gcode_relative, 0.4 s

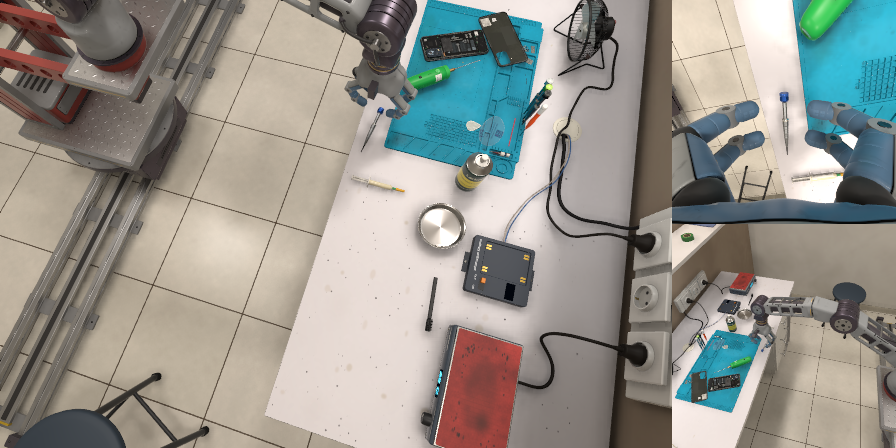R 1067 -45 59, 1 11 -99, 99 -16 -1, 47, tips 18 -32 133, 18 31 131, -18 31 131, -18 -30 131. Base. Camera 1138 -539 773, -11 27 -96, 96 29 -3

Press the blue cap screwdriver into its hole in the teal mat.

G91 G1 X1.9 Y6.9 Z-2.6 A-13.6 B1.6 C0.0 S44.5
M100 (thumb) 0.0 -0.5 -1.2
M100 (index) 0.0 -3.3 -2.0
M100 (middle) 0.0 -3.3 -2.0
M100 (ring) 0.0 2.3 0.1
